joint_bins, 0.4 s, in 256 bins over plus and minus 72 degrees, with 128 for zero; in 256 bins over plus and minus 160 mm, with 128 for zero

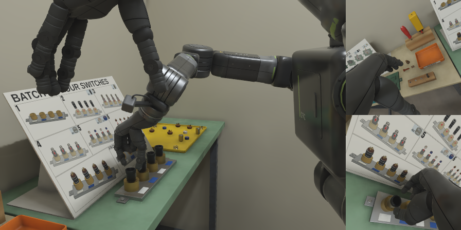R joints 105 2 -99 89 65 -96 113, 517 48 79, 0 0 -100, 89 -46 0, 20, tips 15 23 124, 15 71 125, 6 44 72, -10 41 64, -22 40 57. L joints 108 71 -56 107 85 -102 33, 439 371 311, 0 0 -100, -100 0 0, 96, tips 15 12 123, 21 -106 124, 4 -106 125, -13 -107 122, -28 -104 102. Torso joints 215. Base. Camera 325 672 343, 13 -97 -22, -99 -13 -2

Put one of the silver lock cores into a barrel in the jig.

134 151 128 153 129 129 125 53 128 128 128 128 128 128 128 128 129 128 128 128 128 128 129 128 128 128 128 128 128 128 255 128 128 128 128 128 128 128 128 128 128 128 128 128 128 128 127 128 128 128
